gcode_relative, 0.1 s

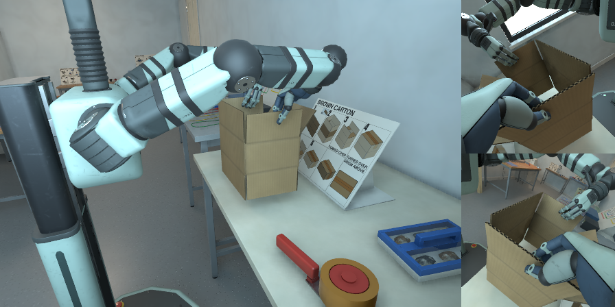R 508 -125 1074, -42 -2 -91, -2 100 -2, 0, tips 13 31 104, 19 41 104, 4 42 105, -10 41 101. L 508 124 1072, -43 -1 -90, 1 100 -1, 0, tips 12 -32 104, 17 -42 105, 2 -43 105, -11 -44 102. Base. Camera 146 -786 1282, 29 88 -38, 94 -33 -5

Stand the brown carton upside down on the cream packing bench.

T1 G91 G1 X0.8 Y0.4 Z-8.8
T2 G91 G1 X1.2 Y-0.5 Z-8.8
